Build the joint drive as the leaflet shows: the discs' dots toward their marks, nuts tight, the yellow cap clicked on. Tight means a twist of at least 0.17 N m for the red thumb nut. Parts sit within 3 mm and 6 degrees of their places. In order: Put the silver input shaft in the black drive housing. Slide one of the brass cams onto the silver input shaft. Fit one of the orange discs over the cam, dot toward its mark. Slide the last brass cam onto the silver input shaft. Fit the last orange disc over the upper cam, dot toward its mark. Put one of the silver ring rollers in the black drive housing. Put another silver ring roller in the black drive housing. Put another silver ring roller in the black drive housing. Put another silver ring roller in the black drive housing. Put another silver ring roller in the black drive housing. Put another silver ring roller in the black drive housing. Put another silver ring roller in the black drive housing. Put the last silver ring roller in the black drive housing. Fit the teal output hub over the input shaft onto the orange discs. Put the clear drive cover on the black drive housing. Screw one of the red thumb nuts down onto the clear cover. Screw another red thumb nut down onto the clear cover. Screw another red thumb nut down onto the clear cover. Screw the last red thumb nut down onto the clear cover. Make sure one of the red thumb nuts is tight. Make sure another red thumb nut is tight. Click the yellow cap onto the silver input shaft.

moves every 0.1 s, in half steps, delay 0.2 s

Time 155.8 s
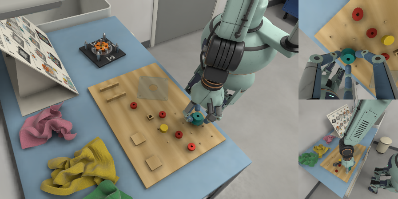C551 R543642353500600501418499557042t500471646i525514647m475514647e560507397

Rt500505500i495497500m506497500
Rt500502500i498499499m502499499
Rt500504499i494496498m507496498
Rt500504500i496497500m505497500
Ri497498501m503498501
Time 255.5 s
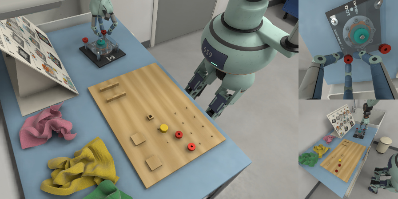C551 R454637457500600500400500500029t500478646i519511647m481511647e519516451

R500500500500380500500
R500500500500380500500
R500500500502380499500
R500500500502380499500
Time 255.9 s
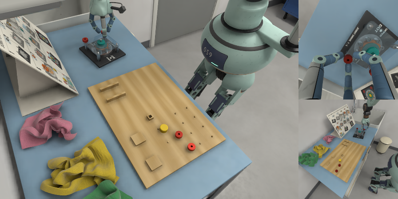C551 R454637457500600500437500422029t500478646i520511647m481511647e519516451

R500500500500380500500
R500500500500380500500
R500500500500380500500
R500500500500390500500
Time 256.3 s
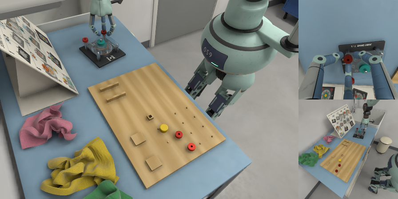C551 R454637457500600501522501402029t500478646i520511647m481511647e519516451

R500500500500428500500
R500500500500472500500
hold
hold
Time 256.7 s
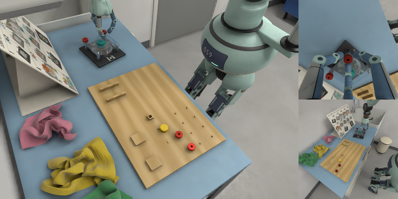C551 R454637457500600500583500444029t500478646i519511647m481511647e519516451

Rt500504500i495497500m504497500
hold
Rt500504500i495497500m504497500
R500500500500504500500t500504500i496498499m504498500
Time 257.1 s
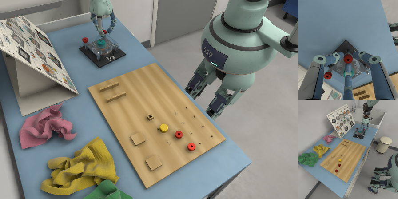C551 R454637457500600500584500446025t500479646i518510647m482510647e519516451

R500500500500516500500t500504498i493496496m506497497
R500500500500534500500t500509496i487493493m512493494
R500500500500568500500t500512494i483490490m516491490
R500500500500602500500m515491491
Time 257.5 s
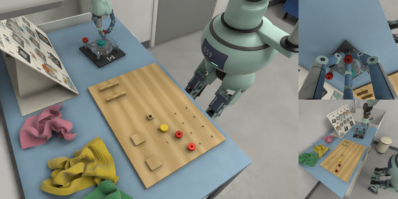C551 R454637457500600500579500439020t500482646i516509647m485509647e519516451

R500500500500616500500t500512494i482491490m515491491
R500500500500620500500t500513493i480491488m517490489
R500500500500620500500t500515492i478490486m519488487
R500498500500620500500t500516492i477489486m521488487
